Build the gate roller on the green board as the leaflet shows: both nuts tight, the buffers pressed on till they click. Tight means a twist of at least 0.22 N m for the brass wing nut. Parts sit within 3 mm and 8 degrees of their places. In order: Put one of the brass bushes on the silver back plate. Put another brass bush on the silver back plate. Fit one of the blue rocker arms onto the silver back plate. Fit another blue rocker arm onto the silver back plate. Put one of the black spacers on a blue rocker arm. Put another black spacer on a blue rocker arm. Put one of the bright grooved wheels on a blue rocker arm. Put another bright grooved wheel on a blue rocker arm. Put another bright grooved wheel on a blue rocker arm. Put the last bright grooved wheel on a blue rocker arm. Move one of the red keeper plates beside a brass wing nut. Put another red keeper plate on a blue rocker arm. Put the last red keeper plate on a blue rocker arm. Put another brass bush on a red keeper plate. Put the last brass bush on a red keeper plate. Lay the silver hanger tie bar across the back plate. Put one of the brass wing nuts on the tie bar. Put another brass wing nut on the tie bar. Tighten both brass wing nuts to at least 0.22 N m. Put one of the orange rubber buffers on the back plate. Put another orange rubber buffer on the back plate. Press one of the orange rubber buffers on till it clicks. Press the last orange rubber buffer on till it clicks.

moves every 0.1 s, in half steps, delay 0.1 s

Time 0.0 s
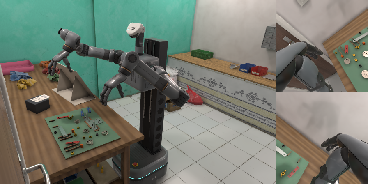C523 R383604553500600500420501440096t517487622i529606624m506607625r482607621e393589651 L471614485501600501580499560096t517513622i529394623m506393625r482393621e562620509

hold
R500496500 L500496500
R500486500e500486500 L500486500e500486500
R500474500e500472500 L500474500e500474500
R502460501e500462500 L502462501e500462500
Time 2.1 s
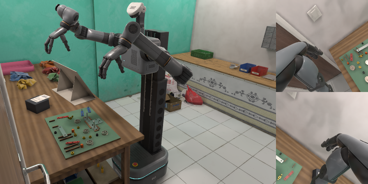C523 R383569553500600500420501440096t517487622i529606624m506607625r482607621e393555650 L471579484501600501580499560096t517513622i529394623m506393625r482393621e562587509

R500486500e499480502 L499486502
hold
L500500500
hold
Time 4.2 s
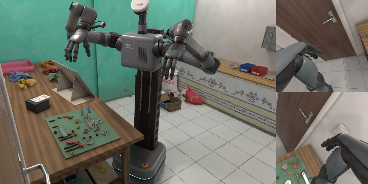C523 R434566501500600501457501410096t517487622i529606623m506607625r482607621e397550592 L544576481500600501543499590096t517513622i529394623m506393625r482393621e613582545

L501500502 B500500584
B500500582
B500500579
B500500575
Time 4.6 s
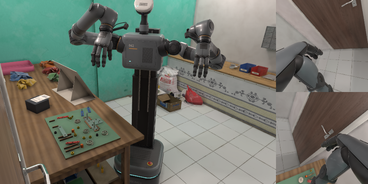C523 R468566485500600501481501402096t517487622i529606623m506607625r482607621e410550564 L580576493500600501519499598096t517513622i529394623m506393625r482393621e630583572

B500500570
B500500564
B500500557
L496498500 B500500550
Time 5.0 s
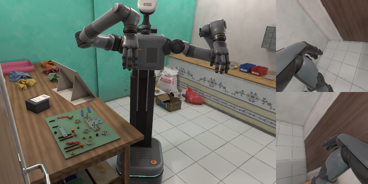C523 R500566479500600501502501400096t517487622i529606623m506607625r482607621e426550544 L607576510500600501498499600096t517513622i529394623m506393625r482393621e640583598

B500500542
R496500500 B500500534
L498500500 B500500525
B500500516
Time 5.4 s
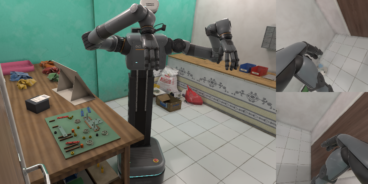C523 R520566478500600501515501401096t517487622i529606623m506607625r482607621e438550533 L622576523500600501485499599096t517513622i529394623m506393625r482393621e643582614

R496500499 L496500497 B500500507
B506500501
B518500499
R499502496 B532500499
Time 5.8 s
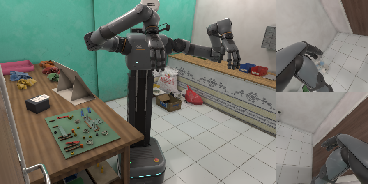C523 R524566478500600500518500402096t517487622i529606623m506607625r482607621e441550530 L625576526500600501482499598096t517513622i529394623m506393625r482393621e644582617

B543500500
B552500500
B558500501
B560500501
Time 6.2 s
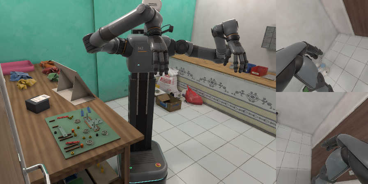C523 R527566461500600500518500402096t517487622i529606623m506607625r482607621e444550513 L628576508500600501482499598096t517513622i529394623m506393625r482393621e647582600

B558500501
B553500501
B544500501
B534500500
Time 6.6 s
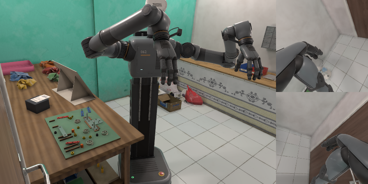C523 R532566436500600501518501402096t517487622i529606623m506607625r482607621e449550489 L632576484500600501482499598096t517513622i529394623m506393625r482393621e651582576

B521500500
B508500499
B501500495
B499500488
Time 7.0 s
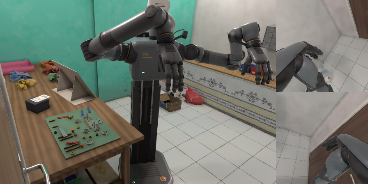C523 R534567425500600501518501402096t517487622i529606623m506607625r482607621e451550479 L634577473500600501482499598096t517513622i529394623m506393625r482393621e653582566

B499500479
L497502493 B500500470
R495504493 B500500463
B500500456
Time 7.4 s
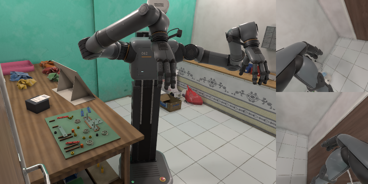C523 R526566427500600500513500401096t517487622i529606623m506607625r482607621e445550483 L629576469500600501487499599096t517513622i529394623m506393625r482393621e652582560

R496498503 B500500450
B500500445
B500500439
L498500498 B500500434
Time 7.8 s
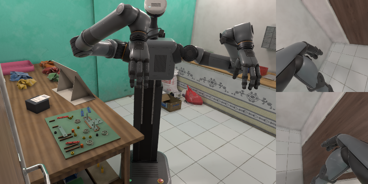C523 R503566428500600500498500400096t517487622i529606623m506607625r482607621e432550496 L611576455500600501502499600096t517513622i529394623m506393625r482393621e648582541

B500500428
R496500500 B500500424
B500500420
L498498502 B500500418
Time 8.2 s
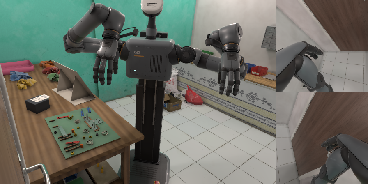C523 R472566435500600501478501403096t517487622i529606623m506607625r482607621e417550516 L584576439500600501522499598096t517513622i529394623m506393625r482393621e638582516

B500500417
B500500415
B500500414
B500500414
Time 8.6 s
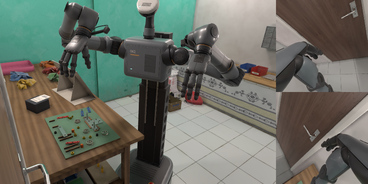C523 R439566452500600501454501411096t517487622i529606623m506607625r482607621e405550544 L548576429500600501545499589096t517513622i529394623m506393625r482393621e619582490

B500500415
B500500417
B500500420
B500500422
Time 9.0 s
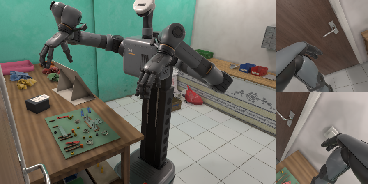C523 R410566477501600500434501425096t517487622i529606623m506607625r482607621e400550575 L509576427501600501566499575096t517513622i529394623m506393625r482393621e594582469

B500500426
B500500431
B500500436
B500500442
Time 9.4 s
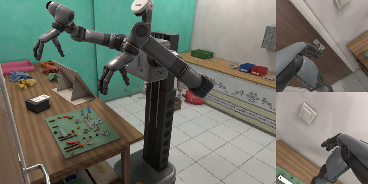C523 R390566505501600500419501442096t517487622i529606623m506607625r482607621e402550602 L476576434501600501581499559096t517513622i529394623m506393625r482393621e568582456

L503500499 B500500448
B500500454
R502500497 B500500461
B500500469
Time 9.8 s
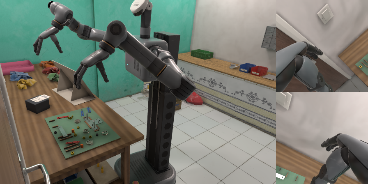C523 R380566527501600500411501455096t517487622i529606623m506607625r482607621e408550622 L454576444501600500589499545096t517513622i529394623m506393625r482393621e548582451

L503500499 B500500476
B500500483
R503498497 L503500497 B500500491
hold
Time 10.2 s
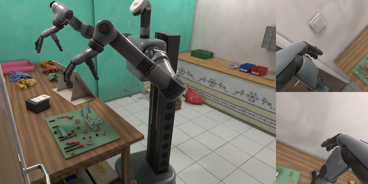C523 R377566538501600500407501462096t517487622i529606623m506607625r482607621e412550630 L444576449501600500593499538096t517513622i529394623m506393625r482393621e538582449

R501500498
hold
hold
hold
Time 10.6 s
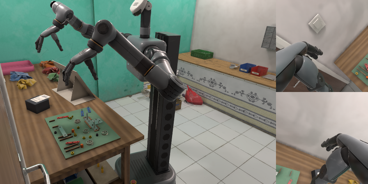C523 R377566539501600500407501463096t517487622i529606623m506607625r482607621e412550630 L444576449501600500593499537096t517513622i529394623m506393625r482393621e538582449

hold
R501500498498500499500
R504504491494498498500
R508510482491496496500
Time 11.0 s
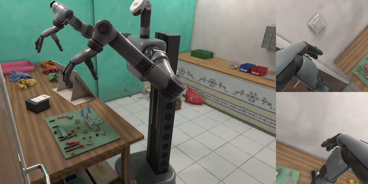C523 R377566538501600500407501463096t517487622i529606623m506607625r482607621e412550630 L444576449501600500593499537096t517513622i529394623m506393625r482393621e538582449

R511514474485496494500e498508499
R515516465480496491500e499510506
R521518457474494489500e499516508
R529520449469494486500e497524503
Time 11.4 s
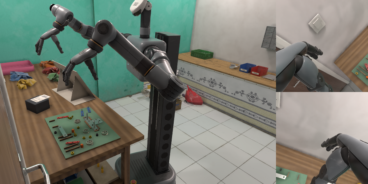C523 R379569533506599490408501460096t517487622i529606623m506607625r482607621e411553630 L444576449501600500593499537096t517513622i529394623m506393625r482393621e538582449

R536520443462494481500e498528510
R542516440457494475500e498534510
R547510438453496468500e499532508
R551504437449498462500e500538511
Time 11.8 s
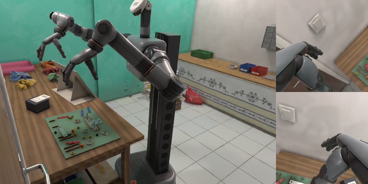C523 R387572520520591465410503456096t517487622i529606623m506607625r482607621e411558632 L444576449501600501593499537096t517513622i529394623m506393625r482393621e538582449

R554494441445500456500e500544511
R554482445441502450500e502546512
R549472454440506443500e503544512
R539462465437510435500e505548513
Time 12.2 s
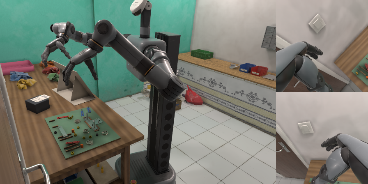C523 R400570506545561435413513453096t517487622i529606623m506607625r482607621e411566633 L444576449501600501593499537096t517513622i529394623m506393625r482393621e538582449

R526454476434512430500e507550514
R506450492435514424500e510552517
R486448507436518417500e512550518
R466454522435522413500e514554517
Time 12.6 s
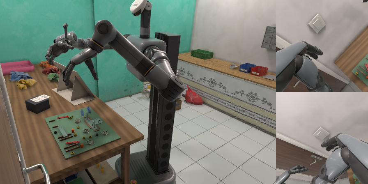C523 R406559500554499416421534449096t517487622i529606623m506607625r482607621e412576637 L444576449501600500593499537096t517513622i529394623m506393625r482393621e538582449

R445466535434524406500
R426480551432524396500e520562513
R411504564430526389500e525566513
R398536578425526376500e530572506
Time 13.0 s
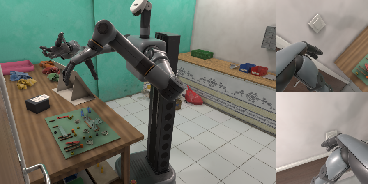C523 R393548507515435426444557439096t517487622i529606623m506607625r482607621e415587640 L444576449501600500593499537096t517513622i529394623m506393625r482393621e538582449

R396572588419526365500e536580503
R405608592414526358500e542584499
R427634584413526360500e546580494
R453652573414528367500e549576488
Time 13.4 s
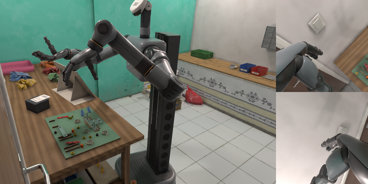C523 R369562526431433472487549414096t517487622i529606623m506607625r482607621e423603642 L444576449501600501593499537096t517513622i529394623m506393625r482393621e538582449

R479656563418530377500e551570487
R504656552423534386500e553564488
R525650543429536393500e554558486
R542640534436538400500e553552488
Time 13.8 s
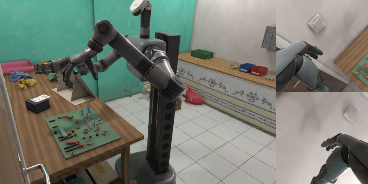C523 R362598542401514510490500401096t517487622i529606623m506607625r482607621e433618640 L444576449501600501593499537096t517513622i529394623m506393625r482393621e538582449

R552626527443540410500e551546487
R558608521451540418500e549540488
R562594518458538425500e546534489
R563576515467536435500e541528492
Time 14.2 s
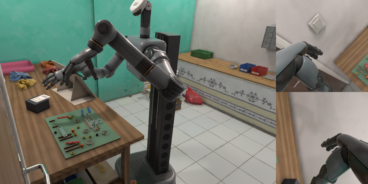C523 R374627548439578514453479414096t517487622i529606623m506607625r482607621e445628638 L444576449501600500593499537096t517513622i529394623m506393625r482393621e538582449

R561564511475532443500e536522492
R553552508480528452500e532518492
R545538507483524460500e527514492
R537528505488520468500e522512494
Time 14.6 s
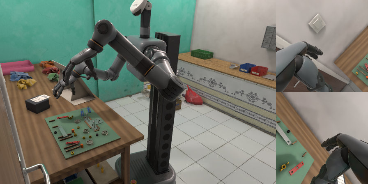C523 R388643551480598506427489433096t517487622i529606623m506607625r482607621e453633637 L444576449501600500593499537096t517513622i529394623m506393625r482393621e538582449

R527520503493514477500e515508496
R516512503496508485500
R508506501
hold
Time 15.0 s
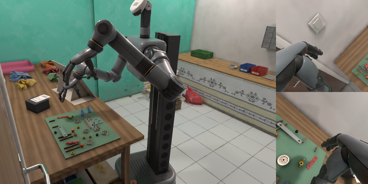C523 R395647551499600500419499442096t517487622i529606623m506607625r482607621e457635636 L444576449501600500593499537096t517513622i529394623m506393625r482393621e538582449

R500500500500500500500
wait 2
Lm500502500
Lm500519499r501511501
Lm500544486r504542495
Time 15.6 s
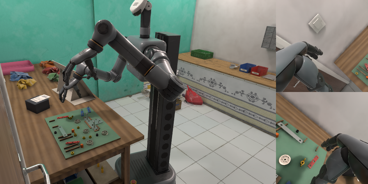C523 R395648551500600500418500442096t517487622i529606623m506607625r482607621e457635636 L444576449501600500593499537096t517513622i529394623m506395625r482393621e538582449

Li500501500m500555464r505563468
Lm500541458r504551450
Lm500518470r501523457
hold
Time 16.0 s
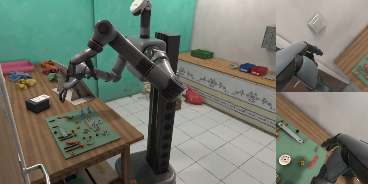C523 R395648551500600500419500442096t517487622i529606623m506607625r482607621e457635636 L444576449501600500593499537071t517513622i529395624m506455586r487460582e538582449

Lm500501494r500501493
Lm500500495r500499496
Rm500498500 Lr500499497
Rm500481499r501490501 Lr500499498
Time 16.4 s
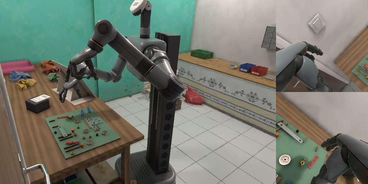C523 R395648551500600500419500442096t517487622i529606623m506607625r482607621e457635636 L444576449501600500593499537071t517513622i529395624m506456576r487460568e538582449

Rm500456486r504458495
Ri500499500m500445464r505437468
Rm500459458r503449449
Rm500482470r501478455
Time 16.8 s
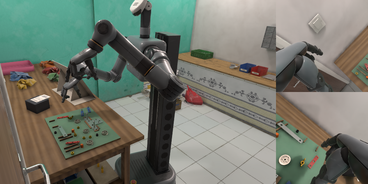C523 R395648551500600500419500442075t517487622i529605624m506553600r487550602e457635636 L444576449501600500593499537071t517513622i529395624m506456575r487460567e538582449

hold
Rm500499494r500500492
Ri500499501m500500495r500500497 Li500501501
R506508487500502500500t500506502i499489502 L497514501t500494502i499511502
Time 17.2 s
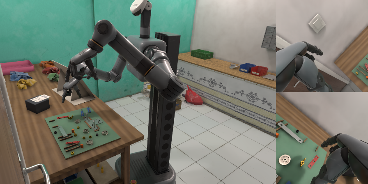C523 R395648551500600500419500442071t517487622i529605624m506544578r487540568e457635636 L444576449501600500593499537071t517513622i529395624m506456575r487460567e538582449

R514522469500504500500t500511502i499484500 L492536503t500489502i499517500
R522540449500506500500t500512501i499487498 L485564504t500488501
R532556431500508500500t500511499i499490492 L479584504t500489499i499510492
R537564420500508500500t500510494i499489486 L476600505t500490494i499510486
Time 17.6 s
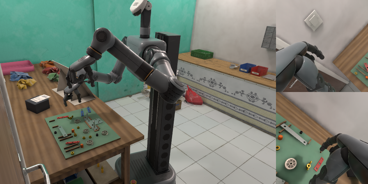C523 R399654543500600500416500445050t517499624i527588623m506544575r487540567e458636632 L441586450501600500593499537050t517501624i527412624m506456575r487460567e539586450

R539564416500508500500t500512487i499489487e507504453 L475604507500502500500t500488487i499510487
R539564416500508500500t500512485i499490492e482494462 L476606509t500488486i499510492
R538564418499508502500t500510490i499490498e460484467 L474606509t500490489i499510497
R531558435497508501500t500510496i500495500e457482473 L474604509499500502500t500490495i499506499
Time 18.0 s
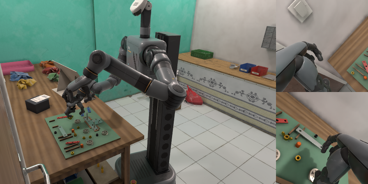C523 R407668525500600501413501450028t517515610i526574609m506544575r487540567e459637622 L437608451501600501593498537028t517486610i526426609m506456575r487460567e542593453

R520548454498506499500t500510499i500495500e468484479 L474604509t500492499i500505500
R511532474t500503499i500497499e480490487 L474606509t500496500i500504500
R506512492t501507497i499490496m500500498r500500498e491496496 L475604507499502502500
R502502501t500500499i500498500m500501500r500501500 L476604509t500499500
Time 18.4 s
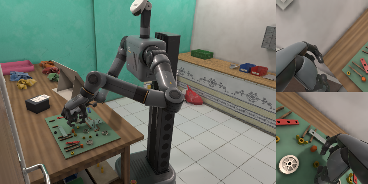C523 R412677517500600500412500453015t517523608i526567609m506544575r487540567e452634617 L431631453501600500593499536016t517477608i526433609m506456575r487460567e542601456

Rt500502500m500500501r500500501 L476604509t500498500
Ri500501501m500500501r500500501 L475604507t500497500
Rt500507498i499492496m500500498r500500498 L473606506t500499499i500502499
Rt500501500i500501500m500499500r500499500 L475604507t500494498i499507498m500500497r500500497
